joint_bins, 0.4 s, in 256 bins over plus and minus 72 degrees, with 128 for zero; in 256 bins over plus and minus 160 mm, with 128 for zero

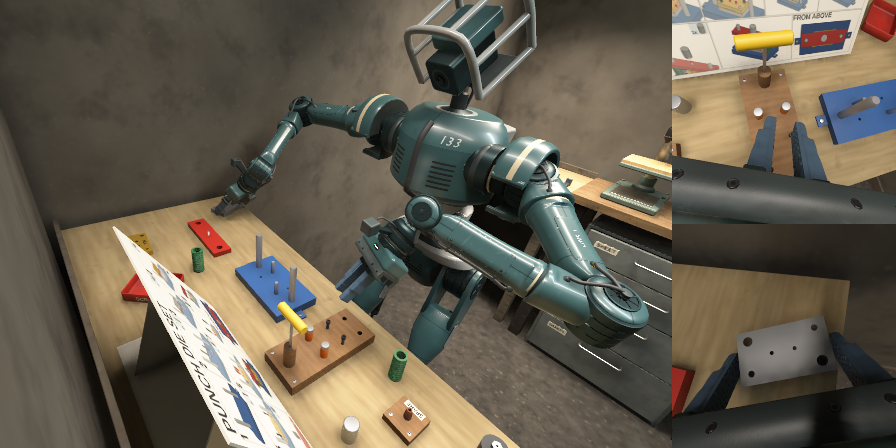R joints 49 83 -78 112 -145 76 112, 385 -527 17, 24 -56 -79, -92 -39 0, 96. L joints 67 50 -70 131 -131 77 53, 451 118 153, 56 -25 -79, -42 -91 -1, 19. Torso joints 428. Base. Camera 832 463 594, -60 -62 -50, -76 64 11

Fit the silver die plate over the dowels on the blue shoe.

131 130 132 139 130 136 123 199 128 128 128 128 128 128 128 43 128 128 128 128
